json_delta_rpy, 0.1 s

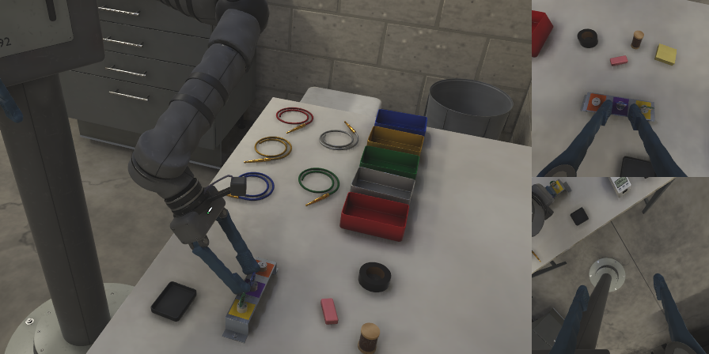R 400 -195 327, 0 0 -100, 16 -99 0, 124. L 665 102 57, 49 30 -82, 51 -86 0, 32. Camera 1170 -301 744, -61 53 -59, 64 77 3

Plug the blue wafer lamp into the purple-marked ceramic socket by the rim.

{"left": {"position": {"x": -11.1, "y": -7.1, "z": 10.1}, "grip": 0.49}}
